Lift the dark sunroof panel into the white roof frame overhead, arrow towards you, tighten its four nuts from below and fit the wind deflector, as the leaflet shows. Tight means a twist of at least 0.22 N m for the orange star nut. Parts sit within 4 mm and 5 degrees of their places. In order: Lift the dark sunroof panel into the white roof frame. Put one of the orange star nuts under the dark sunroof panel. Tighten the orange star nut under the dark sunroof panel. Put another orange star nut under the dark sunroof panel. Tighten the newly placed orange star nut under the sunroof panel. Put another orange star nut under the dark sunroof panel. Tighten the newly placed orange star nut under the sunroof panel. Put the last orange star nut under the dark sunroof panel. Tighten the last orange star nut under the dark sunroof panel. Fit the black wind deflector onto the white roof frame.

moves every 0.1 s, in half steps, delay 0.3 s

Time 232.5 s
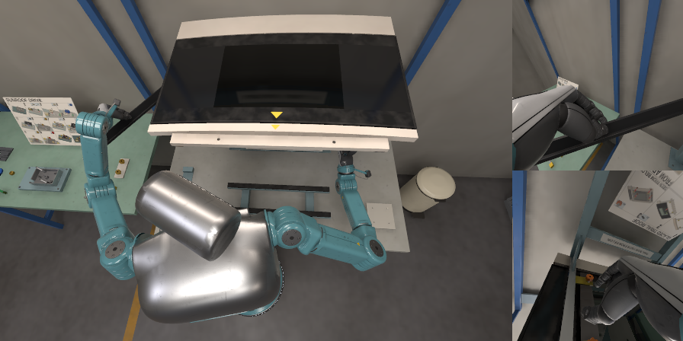C564 R576703386525408530460519590028t515517624i515577625m506543574e573722279 L364677396529585544583501444001t515462624i521448625m504445625e339691326

L513402448499492498500e491382454
L513400448501492497500e503388454
L515402447501494497500e511396452
L515402447500494500500e519400449
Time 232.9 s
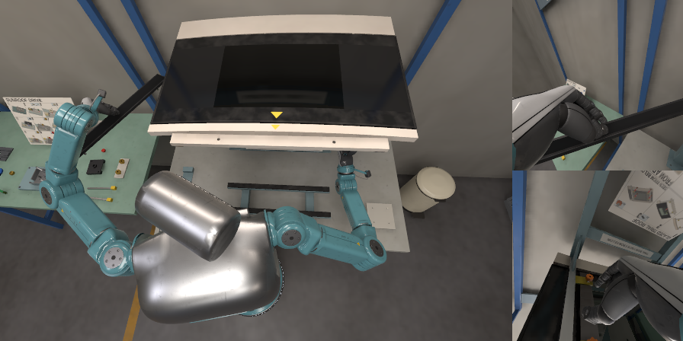C564 R576702386525408530460518590028t515517624i515577625m506543574e574722279 L367657385527585545586501449001t515462624i521448625m504445625e334664317

L521406448500496500500e529406451
L533420453500500500500e531424458
L548440460500508500500e531442470
L570466468500516500500e526454473
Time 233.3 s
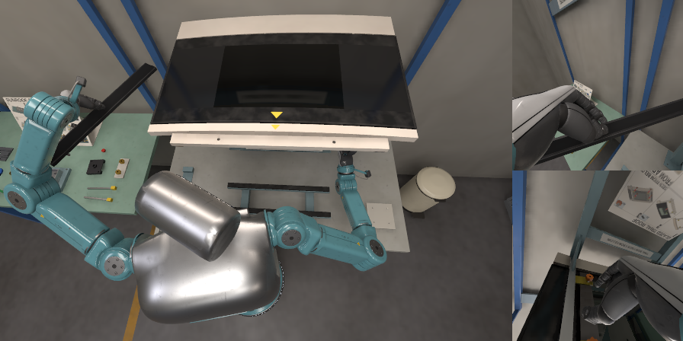C564 R576702386525408530460519590028t515517624i515577625m506543574e574722279 L370637374525585547588500453001t515462624i521448625m504445625e338643307

L587488474500524500500e522460471
L598504477500530500500e520466472
L602510480502532499500e521476488
L604512480502532499500e523484507
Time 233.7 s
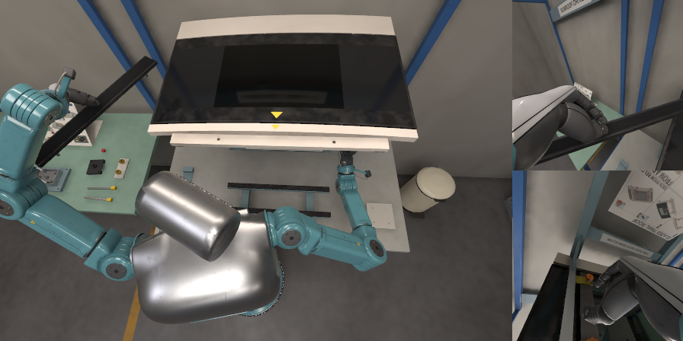C564 R576702386525408530460519590028t515517624i515577625m506543574e574722279 L382627366528585544584500447001t515462624i521448625m504445625e344632301

L605512482500532500500e527488519
L606512484500534500500e532488523
L608510483500532500500e536488525
L606508484500532500500e541486527
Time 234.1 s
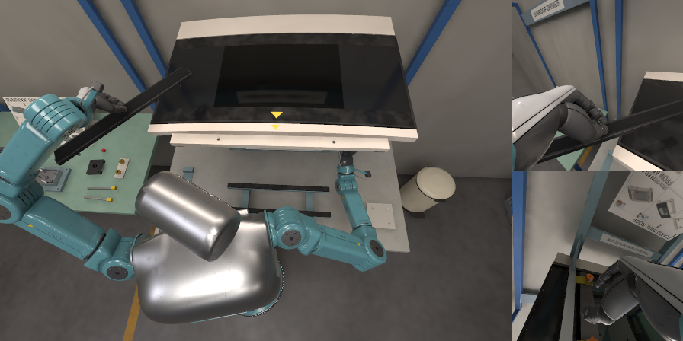C564 R576702385525408530460518590028t515517624i515577625m506543574e574722279 L404629361538585538571500429001t515462624i521448625m504445625e349628301

L607506488499532498500e545486529
L608506490499530498500e549488529
L608506490500530500500e555490530
L608506490502530499500e558492528
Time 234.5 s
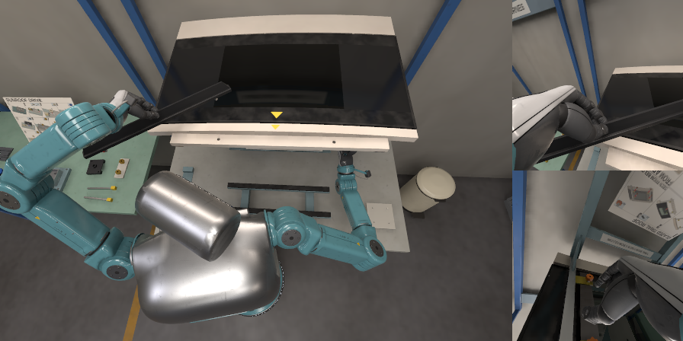C564 R576702385525408530460518590028t515517624i515577625m506543574e574722279 L427631357545585528552500415001t515462624i521448625m504445625e358625306

L608504490502530499500e560494527
L608506490499530498500e565496527
L608506490499530498500
L608506490500530500500
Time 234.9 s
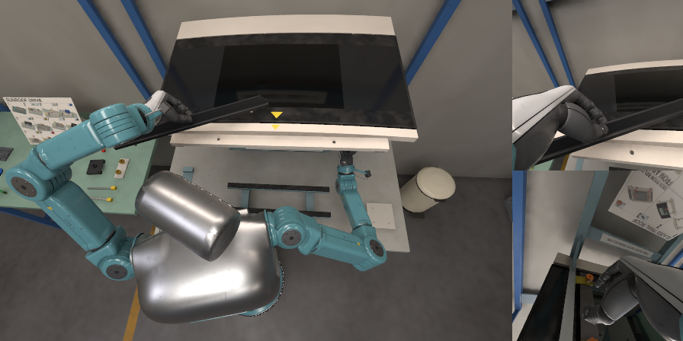C564 R576702386525408530460518590028t515517624i515577625m506543574e574722279 L450633355550585518533500405001t515462624i521448625m504445625e370623312

L606506491502528499500
L603508493501526497500e571504514
L595512495501520497500e565496496
L581518499502512499500e556488481
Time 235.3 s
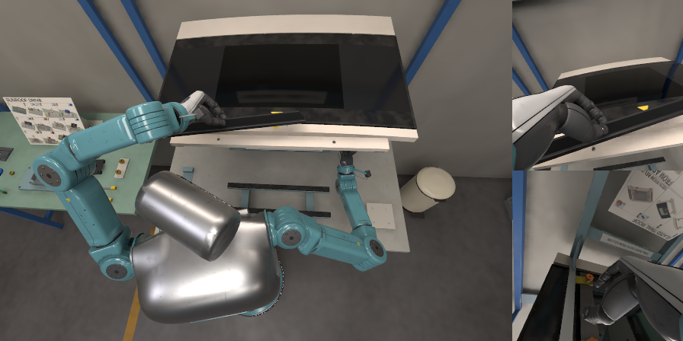C564 R576702386525408530460518590028t515517624i515577625m506543574e574722279 L473634352552585506511500401001t515462624i521448625m504445625e386624317

L567524500502506499500e550486475
L553524504501502497500e541488476
L541522506501498497500t502485495i499513495e534490480
L526516505e525492483
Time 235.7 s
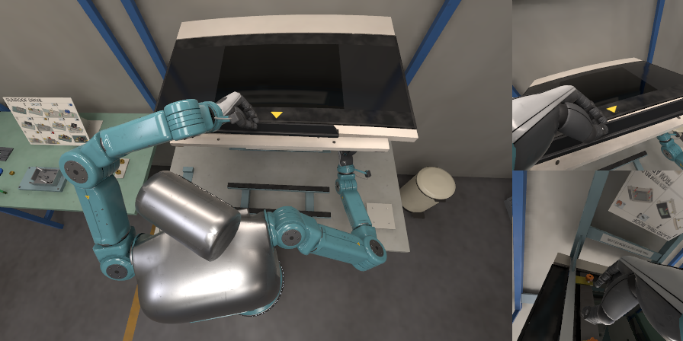C564 R577702386525408530460518590028t515517624i515577625m506543574e574722279 L492637351553585499499500400001t515462624i521448625m504445625e399622314

L515510503499498498500e516494488
L507504500499498498500
hold
hold
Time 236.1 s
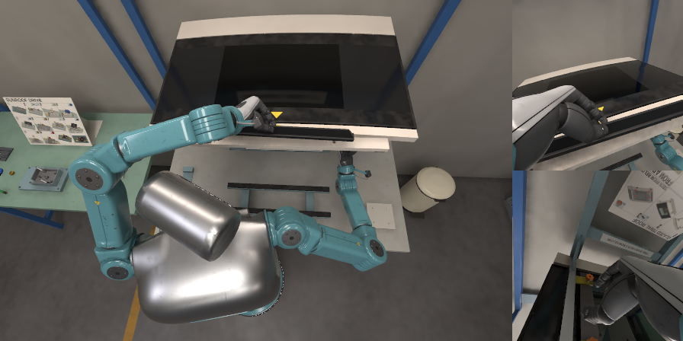C564 R577702386525408530460519590028t515517624i515577625m506543574e574722279 L500642351554584500499500400001t515463624i523450625m504445625e404621311

L500502500500498500500
L499504498500496500500
L499508498500494500500
L499510498500492500500t504484494i497511495
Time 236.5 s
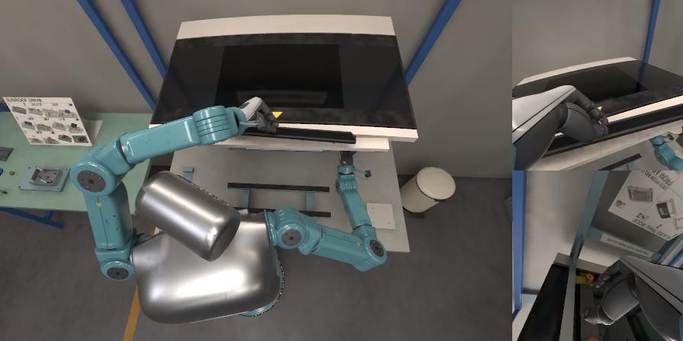C564 R576702386525408530460519590028t515517624i515577625m506543574e574722279 L501642351554584500500500400001t515463624i523450625m504445625e405620311

L499510498500492500500
L501508497500494500500
hold
hold
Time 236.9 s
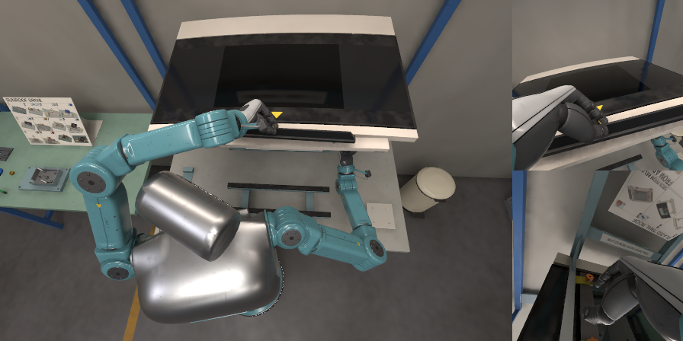C564 R576702386525408530460519590028t515517624i515577625m506543574e574722279 L501644351554584502505500400001t515463624i522450625m504445625e405620309

hold
hold
L500498500500504500500
hold
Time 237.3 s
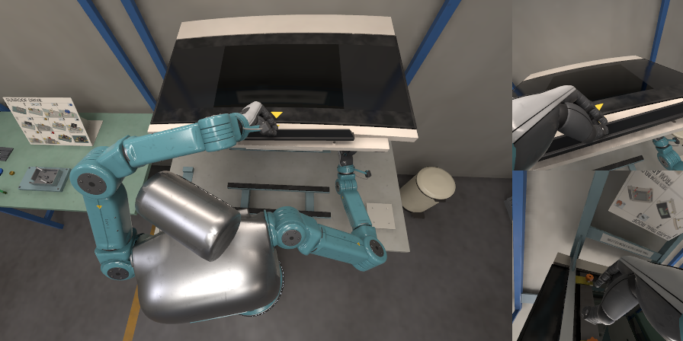C564 R576702386525408530460518590028t515517624i515577625m506543574e574722279 L501645351554584503506500400001t515463624i521449625m504445625e406620309

L501498502500504500500
hold
hold
hold
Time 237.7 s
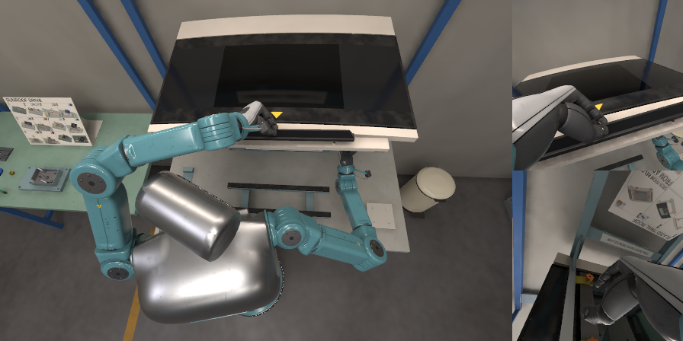C564 R576702386525408530460519590028t515517624i515577625m506543574e574722279 L501645351554584502505500400001t515463624i521449625m504445625e405620310

L497500499
L497502499
L499504498
L500506500
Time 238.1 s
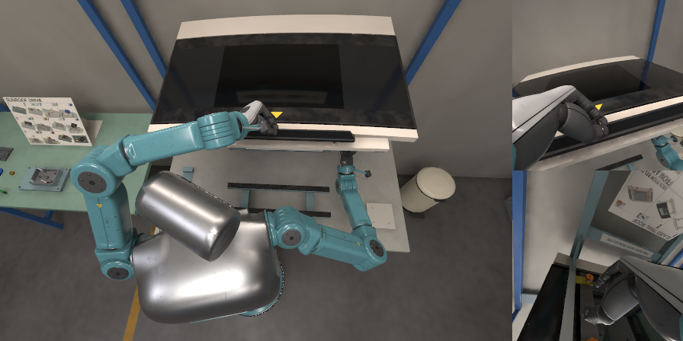C564 R576702386525408530460519590028t515517624i515577625m506543574e574722279 L501645351554584502504500400001t515463624i521449625m504445625e405620310

L500508500
L500508500
L500508500
L498508501
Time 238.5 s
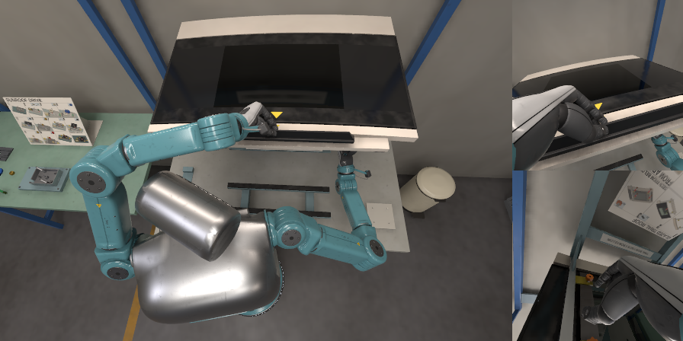C564 R576702386525408530460518590028t515517624i515577625m506543574e574722279 L501646351554584502504500400001t515463624i521449625m504445625e405620310

L498510501
L500510500
L499508498
L499504498
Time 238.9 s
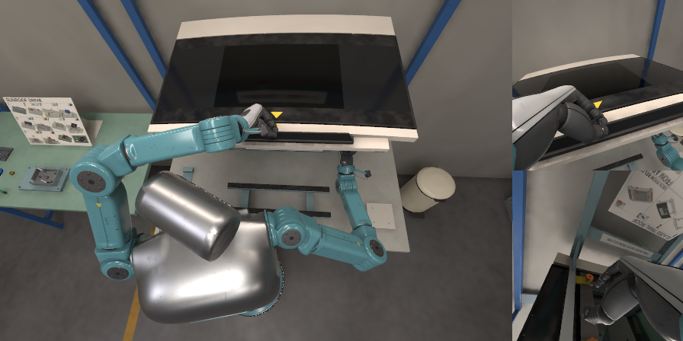C564 R576702386525408530460519590028t515517624i515577625m506543574e574722279 L501648351554584502504500400001t515463624i521449625m504446625e404620311

L500502500
L500502500
hold
hold
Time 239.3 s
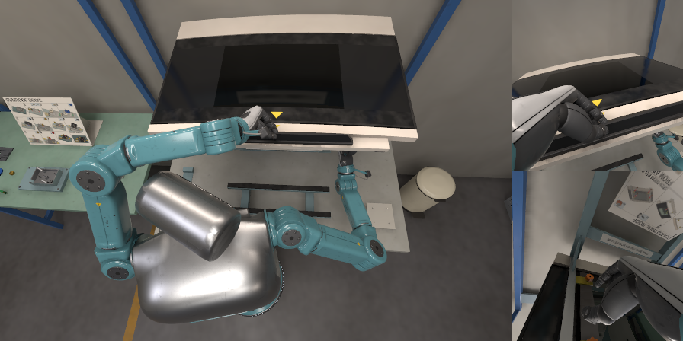C564 R576702386525408530460519590028t515517624i515577625m506543574e574722279 L501650351554584502504500400001t515463624i521449625m504445625e404620311

L501500497t502492498i499506498m500503499
L500498496t499500500i500501500m500501500
L500492496t500501500i500499500m500499500
L501486497t500501500i500498500m500498500
L500474500t501502499m500498499
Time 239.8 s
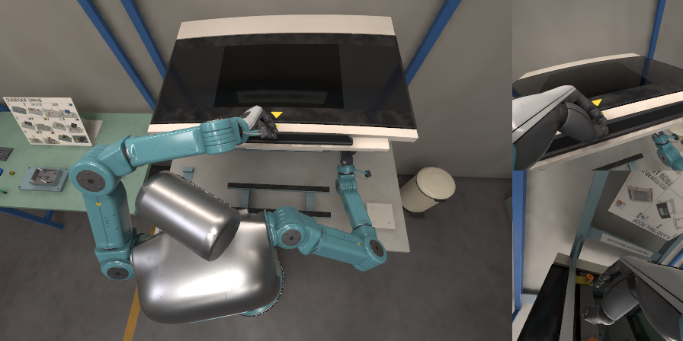C564 R576702386525408530460519590028t515517624i515577625m506543574e574722279 L501649351554584502504500400002t515464624i521448626m504445626e404620311

L496466500t501503500i500497500m500497500
L482464497500498500500t500503500i500492500m500496500
L463466496500494500500t500501500i500494499m500498500e474486483
L440470493500490500500t500505500i500490500m500493500e455480478
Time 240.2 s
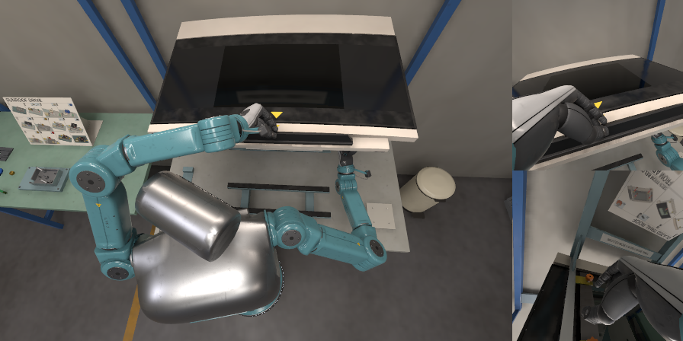C564 R576702386525408530460518590028t515517624i515577625m506543574e574722279 L500645351554584502504500400007t515466624i521446626m504442625e405620310

L423476492500488500500t500509500i500489500m500490500e438482478
L416480491500486500500e432486480
L414482492500486500500i500495500e433488477
L415480490500486500500e433494481
